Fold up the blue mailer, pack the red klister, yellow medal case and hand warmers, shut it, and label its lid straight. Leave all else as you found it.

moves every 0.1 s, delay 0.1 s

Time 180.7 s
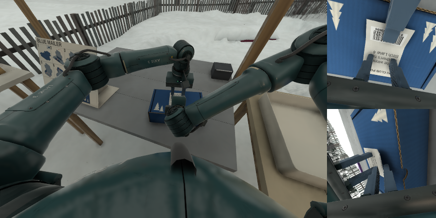C549 R516592337510557582494582443011e574523304 L515595351500600500401500511035e447542321 E507549

R499499488499499500500e498496500
R498499481e493496500
R498498480
R502494483497500500500 L499502501
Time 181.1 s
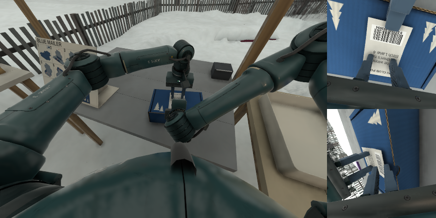C549 R515591331509557581494582443012e573522304 L515594351500600500401500511035e447542322 E507549

R511485488490500501500 L499495502
R520478491485500501500 L500491506
R524476492484500502500 L502493514500500500500
R528479493484500502518 L502502517
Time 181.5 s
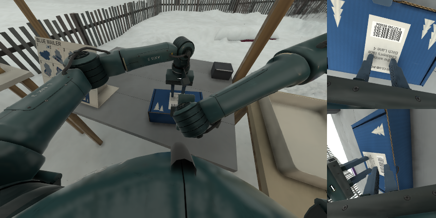C549 R521584326508569572494572431012e581517301 L515592353500600500401500511035e447541321 E507549

R535484498485500502500 L501510511
R541490502487500501500 L501509502
R546493504488500501500 L500497498
R548494505488500501500 L498491488
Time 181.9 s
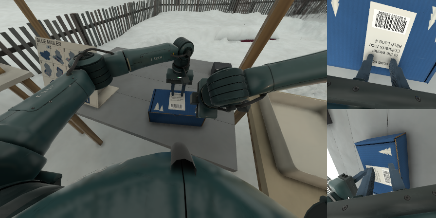C549 R536578325506583556492556418030e602513288 L516594357500600500401500511035e450542321 E507549

R548494506488500501500e536505463 L496493471
R549493506488501501500e530505465 L495501464
R549494505488500501500e524507468 L497510477
R542495505490500501500 L499510492
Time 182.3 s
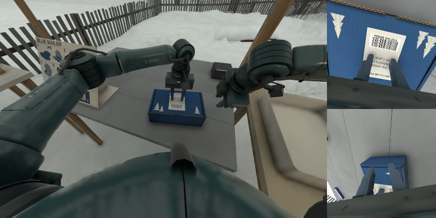C549 R557576327504591540490540409030e619516272 L514594346500600500401500511035e445542321 E507549

R522498503494500500500 L500498498
R506499501 L499490495
L498493486
L498502481
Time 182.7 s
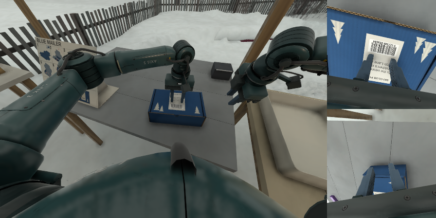C549 R565575328503594533490533406030e624517266 L514592343500600500401500511035e444542321 E507549

L499510488
L500510496
L500498499
L499489495
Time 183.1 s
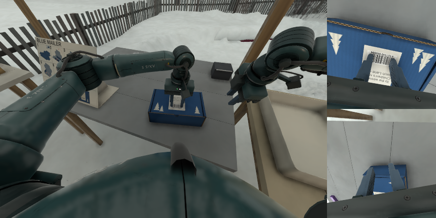C549 R565575328504594533490533406030e623517266 L514595339500600500401500511035e442543321 E507549

L498492486
L498502482e495497500
L499511489e497501500
L498505497e498501500
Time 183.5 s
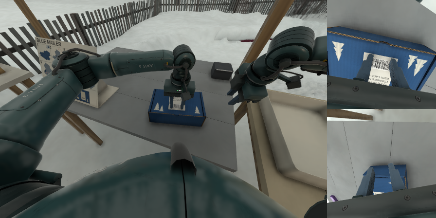C549 R565575328504594533490533406030e623517266 L513593333500600500401500511035e440541321 E507549

L495484501
L487469504
L473473508
L460483512
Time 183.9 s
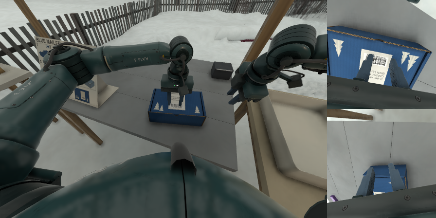C549 R565574328504594533490534406030e623517266 L509586334500600500401500511035e438538321 E507549

L454488514
L453488514
L453488514
L453489513
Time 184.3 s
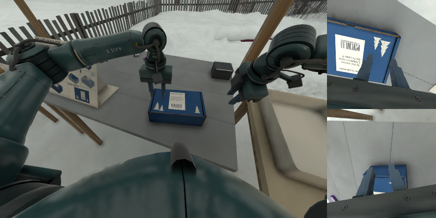C549 R565574328504594533490533406030e623517266 L490580339501600500401501511035e422536318 E507549

L452489514
L460491512
L478495506
hold
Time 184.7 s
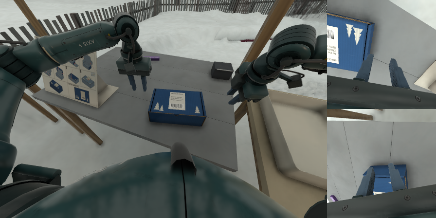C549 R565574328504594533490533406030e624517266 L472576344501600500401501511035e407535312 E507549

hold
hold
hold
hold
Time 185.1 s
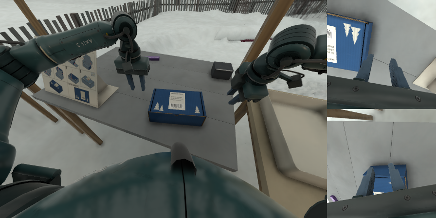C549 R565574328504594533490533406030e623517266 L471576344501600500401501511035e406535311 E507549

hold
hold
hold
hold
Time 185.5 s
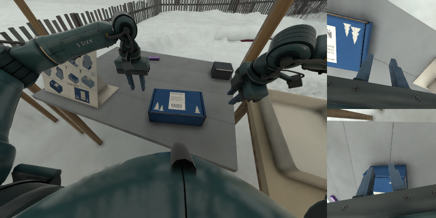C549 R565574328504594533490533406030e623517266 L471576344500600500401500511035e406535311 E507549

hold
hold
hold
hold
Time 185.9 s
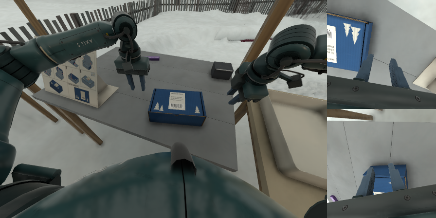C549 R565574328504594533490533406030e623517266 L472576344500600500401500511035e406535311 E507549

done
